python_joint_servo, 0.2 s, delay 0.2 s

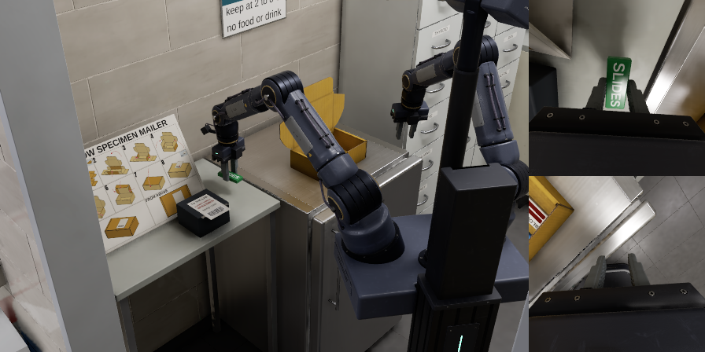R joints -38 43 -33 90 -1 45 13, 545 -105 143, 20 -1 -98, -1 -100 0, 34. L joints 17 45 -23 68 -1 59 13, 517 490 65, 0 0 -100, 70 -71 0, 31. Torso joints 550. Base. Camera -1181 581 1122, 84 -10 -53, -13 -99 -2
right.servo_j([-0.667, 0.747, -0.573, 1.564, -0.017, 0.793, 0.229])
right.gripper.move(0.034)
left.servo_j([0.299, 0.780, -0.395, 1.187, -0.019, 1.021, 0.227])
left.gripper.move(0.031)
torso.move(0.550)
base.move(0.000, 0.000, 0.000)

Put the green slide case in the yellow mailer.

right.servo_j([-0.666, 0.747, -0.572, 1.563, -0.016, 0.793, 0.228])
left.servo_j([0.269, 0.715, -0.404, 1.154, -0.034, 1.127, 0.234])
left.gripper.move(0.028)
